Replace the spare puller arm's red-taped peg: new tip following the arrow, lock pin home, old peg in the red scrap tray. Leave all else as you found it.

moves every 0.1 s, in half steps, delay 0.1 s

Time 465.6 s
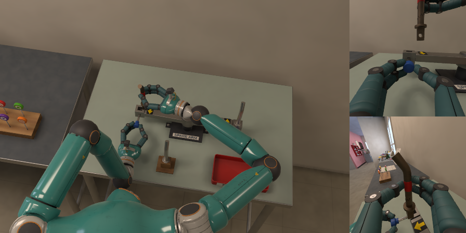C558 R486803465415519549551506586010t500486644i512513646m488513646e591782385 L472839453517500599599503483012t500519645i512488646m488492646e439769403

R581500451471506463500
R583508448473500460500
R585510447477494458500
R585514447479490457500
R587518446478486455500
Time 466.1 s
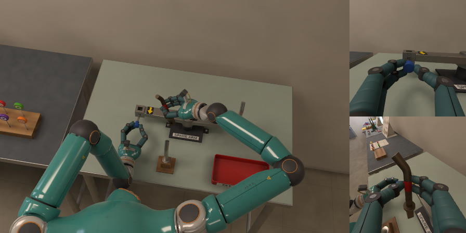C558 R508805451430558542556508583010t500486644i512513646m488513646e597764369 L472839453517500599599503483012t500519645i512488646m488492646e439769403

R588520445480484454500
R591524441482482455500
R589526442484480454500
R590528444486478453500
R588530448488478457500
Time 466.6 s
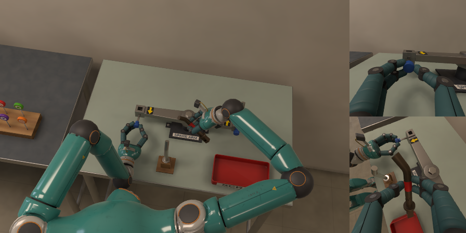C558 R533813435458588521546500589010t500486644i512513646m488513646e599761360 L472839453517500599599503483012t500519645i512488646m488492646e439769403

R587534446489478458500
R583538448490480460500
R582542450491482462500
R578548455491482466500
R577554453490482469500
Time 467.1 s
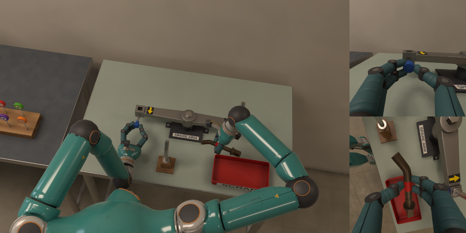C558 R557823420490599508528495596010t500486644i512513646m488513646e600760351 L472839453517500599599503483012t500519645i512488646m488492646e439769403

R571560459490486478500
R560562465491490484500
R545552473492494490500
R527536483495496496500
R512516493
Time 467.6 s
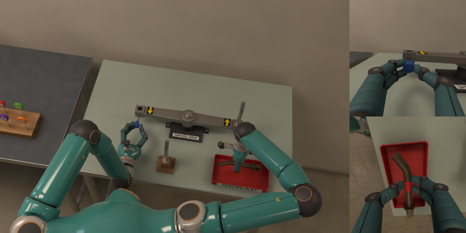C558 R573839411505600499518500598010t500486644i512513646m488513646e601759347 L472839453517500599599503483012t500519645i512488646m488492646e439769403

hold
R500498500
hold
hold
R500510500
R501522502499498498500
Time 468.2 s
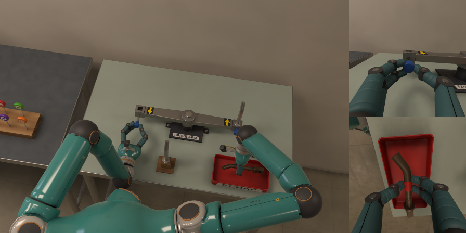C558 R574841410506600499517500598010t500486644i512513646m488513646e601759346 L472839453517500599599503483012t500519645i512488646m488492646e439769403

R501536502
R501544502500498500500
R502542499
R502534499
R501524502
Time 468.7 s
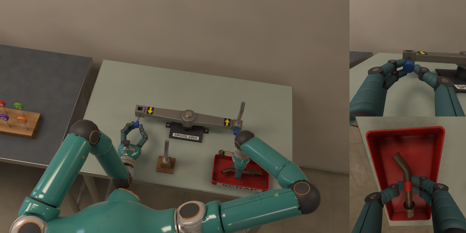C558 R575852410506600499516500599010t500486644i512513646m488513646e601762351 L472839453517500599599503483012t500519645i512488646m488492646e439769403

R500516500t500517492i500485494m500485494
Rt500506498i500495498m500495498
Rt500499500i500501500m500501500
R500498500t500498500i500502500m500502500
Rt500497500i500503500m500503500 Li500522489m500516492
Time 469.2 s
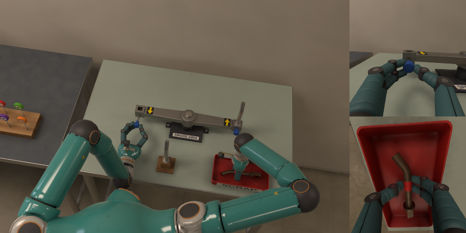C558 R575854410506600499516500599014t500484645i512515646m488515646e601763351 L472839453517500599599503483012t500519645i512488646m488492646e439769403

Rt500497500i500503500m500504500
Ri500503500
Ri500504500m500503500
Rt500498500m500502500
Rm500502500
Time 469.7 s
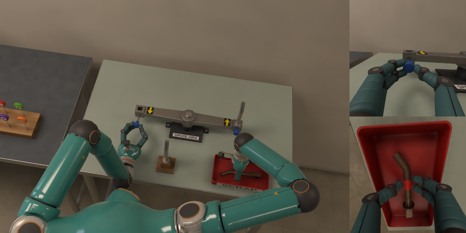C558 R575854410506600499516500599022t500480645i512519646m488519647e601763351 L472839453517500599599503483012t500519645i512488646m488492646e439769403

hold
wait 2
R500490500t500491500i500509500m500509500
R500476500t500489500i500511500m500511500
R496454500m500509500
R491436500
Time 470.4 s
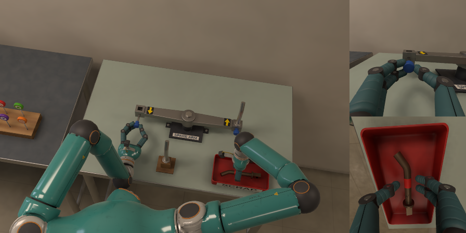C558 R575850410506600499516500599040t500471645i512528646m488528647e601761349 L472839453517500599599503483012t500519645i512488646m488492646e439769403

R477424504501500502500
R462420505
R446420509499500503500
R429426512
R418434513
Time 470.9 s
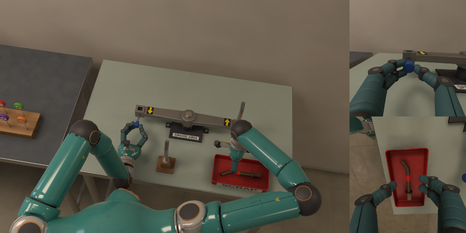C558 R565829412505600500516500599045t500468645i512531646m488531647e600760351 L472839453517500599599503483012t500519645i512488646m488492646e439769403

R410440515499500503500e486506567
R406448515
R401452515501500502500
R397460515
R396466518
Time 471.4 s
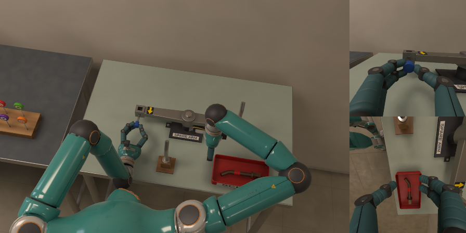C558 R539814416503600500516500599045t500468645i512531646m488531647e594761373 L472839453517500599599503483012t500519645i512488646m488492646e439769403

R396476518499500503500
R395486516e440492583
R405500513501500502500e439494572
R416508514502500504500
R442512511
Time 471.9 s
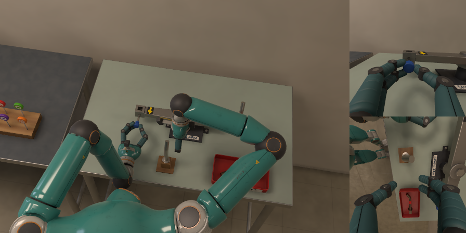C558 R512811421501600500516500599045t500468645i512531646m488531647e578761395 L472839453517500599599503483012t500519645i512488646m488492646e439769403

R466510505
R485506501
hold
hold
hold
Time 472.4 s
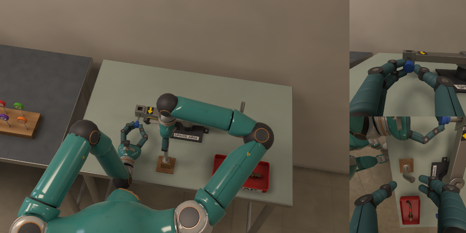C558 R505812422500600500516500599045t500468645i512531646m488531647e575761398 L472839453517500599599503483012t500519645i512488646m488492646e439769403

hold
R500506500
R500516500t500503500i500496500m500496500
R500528500t500504500i500495500m500495500
R497536499503498501500m500495500
R497544495t500504500i500495500m500495500
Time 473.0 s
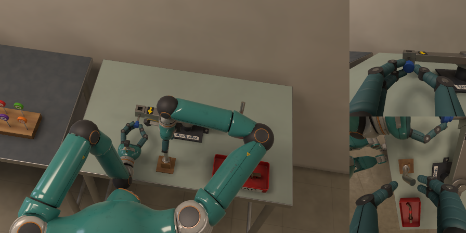C558 R505818422500600501516499599038t500472645i512527646m488527647e575764398 L472839453517500599599503483012t500519645i512488646m488492646e439769403

R498546492t500504500i500495500m500495500
R500540491t500504500m500495500
R499532494t500504500i500495500m500495500
R499522494t500504500i500496500m500495500
R500512496t500504500i500496500m500495500
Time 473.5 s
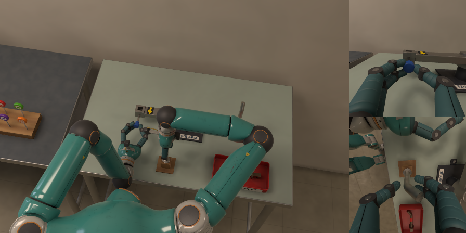C558 R504827420500600501515499599025t500477645i512520646m488520647e576768399 L472839453517500599599503483012t500519645i512488646m488492646e439769403

R501506497t500504500i500496500m500495500
R500502500t500504500i500496500m500495500
Rt500504501i500496500m500495500
Rt500504501i500496500m500495500
Rt500504500i500495500m500496500
